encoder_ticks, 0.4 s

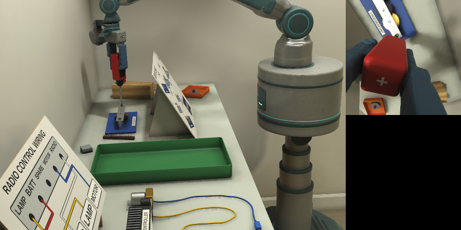R joints 0 56 53 1 71 134, 766 13 228, 0 2 -100, 72 -70 -1, 41. Torso joints 246. Base. Camera 549 1838 657, 0 -94 -34, -100 2 -5
2043,2688,2646,2065,2851,3572,41,246,0,0,2048

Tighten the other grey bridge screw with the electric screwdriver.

2087,2503,2943,2053,2530,3480,32,247,0,0,2048
